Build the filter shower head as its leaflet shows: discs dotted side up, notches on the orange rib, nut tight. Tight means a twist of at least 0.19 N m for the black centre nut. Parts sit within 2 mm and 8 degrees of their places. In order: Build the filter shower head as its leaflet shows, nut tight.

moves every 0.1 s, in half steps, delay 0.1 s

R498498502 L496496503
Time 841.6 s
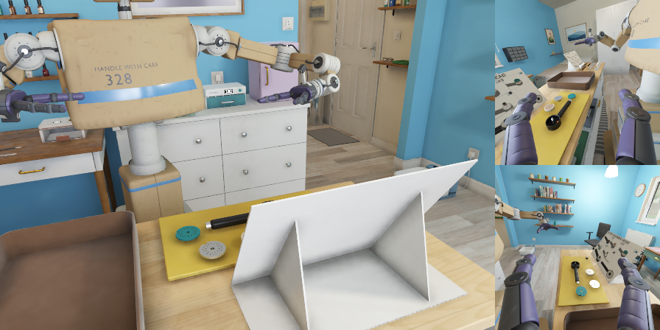C522 R408533438598507520520497402126t500426646i500574647e305552462 L525554518425507434435511575126t500575646i500426647e536532603

B500503496
B500512485
L500498502 B501523470
R503496505 B502534455
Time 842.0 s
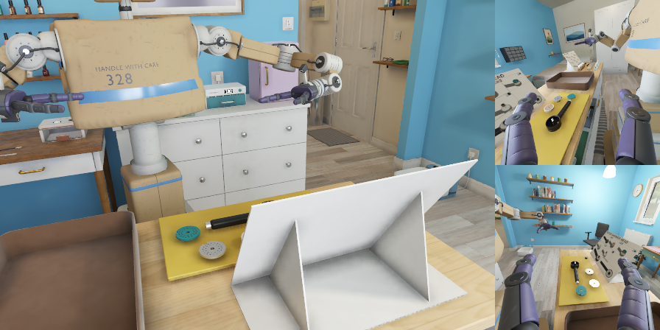C522 R406534439598507517518497402126t500426646i500574647e306552465 L526553516423507436437511577126t500575646i500426647e538532602

B503542444
B504550435
B505554429
B505556426
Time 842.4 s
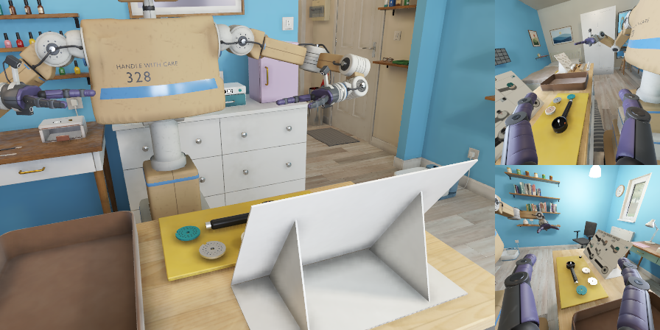C522 R407533448600507503503497400126t500426646i500574647e311552489 L536554506415507448449511585126t500575646i500426647e562531588

B504555427
B504551432
B503545441
B502537451
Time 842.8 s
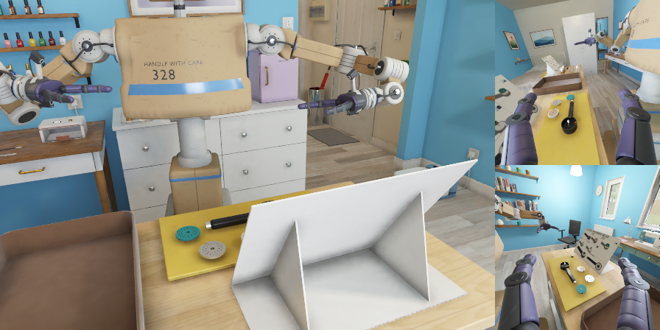C522 R409533461598507480480497402126t500426646i500574647e323552521 L548554488405507469470511595126t500575646i500426647e589531563

B502528464
B501516480
hold
hold
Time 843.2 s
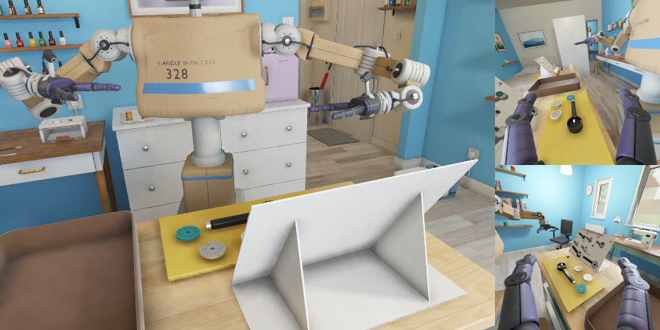C522 R410533465595507471471497404126t500426646i500574647e332552536 L552554479403507478479511597126t500575646i500426647e601532549

hold
hold
hold
hold
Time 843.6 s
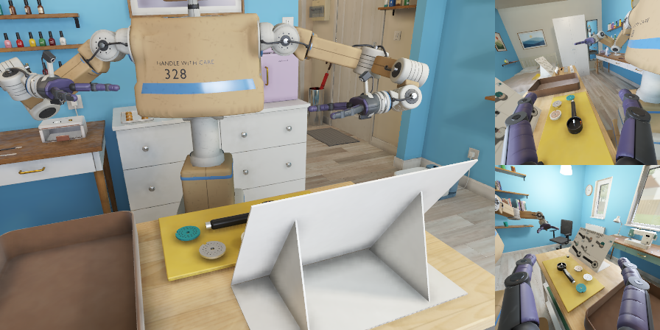C522 R410533465595507471471497404126t500426646i500574647e332552536 L551554479403507478479511597126t500575646i500426647e602532549

hold
hold
L488504492502500491500t500489500i500511500
L475514478507500482500t500488500i500512500
L457530460514498467500t500489500i500511500
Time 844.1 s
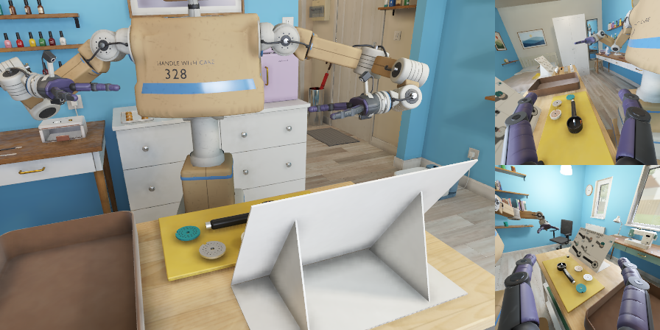C522 R410533465595507471471497404126t500426646i500574647e332552536 L551554479403509478479511597126t500572646i500429647e601532548

L442542442519496453500t500493500i500511500
L431548430522496445500t500494500i500511500
L428552427523494442500t500495500i500511500e475502397
L428552427521492441500t500494500i500511500e467484386
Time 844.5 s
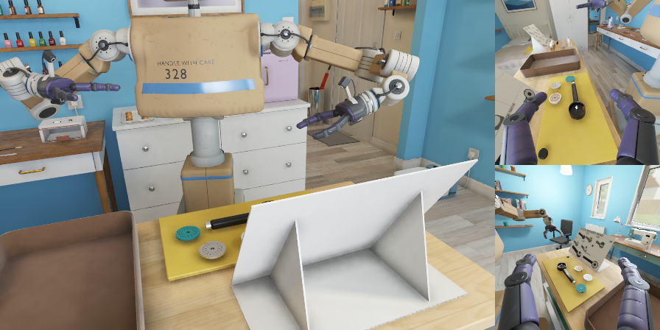C522 R410533465595507471471497404126t500426646i500574647e332552536 L539564467410540480481504598097t500558647i500445647e599534537

L428552427521492441500t500493500i500504500e450474373
L426552427519492441500t500492500i500504500e430462363
L426554427518490439500t500492500i500503500e404450358
L424556427518490437500t500501500i500507500e374436358
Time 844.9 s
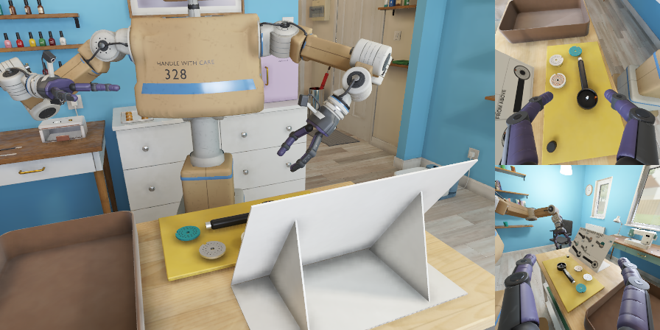C522 R410533465595507471471497404126t500426646i500574647e332552536 L524577452435575486477498597080t500550647i500453647e588529511

L427558429518490437500t500490499i500524496e339428369
L436554437513490444500t500498500i500500499e325434400
L446550445510490449500t500499500i500498500e306448429
L463544458506492460500t500502500i500488501
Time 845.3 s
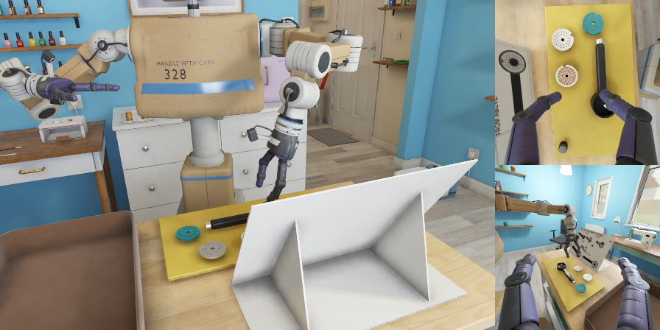C522 R409533465595507471471497404126t500426646i500574647e332552536 L510591437472596495470496595058t500542646i500468645e558516485

L473534469502494471500
L482528483
L491522494497500495500
L498516500
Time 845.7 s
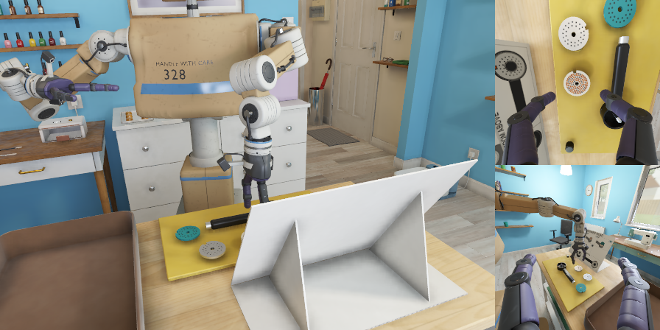C522 R409533465595507471471497404126t500426646i500574647e332552536 L504599429492600498465499594071t500544646i500457646e526515480

L501508504
L501502506
hold
hold
